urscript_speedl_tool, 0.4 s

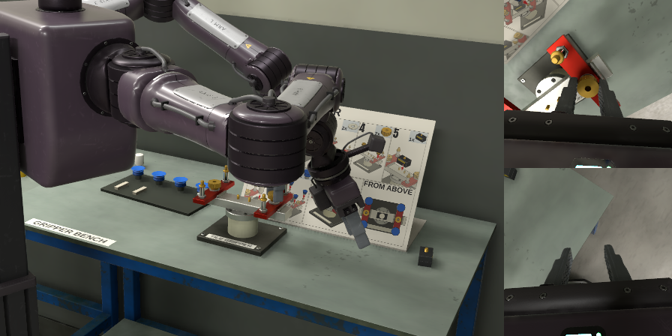R 199 532 1128, 42 91 8, 18 0 -98, 44. L 69 591 1448, 0 100 0, 35 0 -94, 28. Base. Camera 714, 1 35 94, 100 -3 0

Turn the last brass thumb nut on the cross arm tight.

speedl(in_tool([0.000, 0.000, 0.000, 0.00, 0.00, 0.00]), a=5) # right
rq_move(153) # right
speedl(in_tool([0.000, 0.000, 0.000, 0.01, -0.02, 2.02]), a=5) # left
rq_move(254) # left
set_base([0.000, 0.000, 0.000])
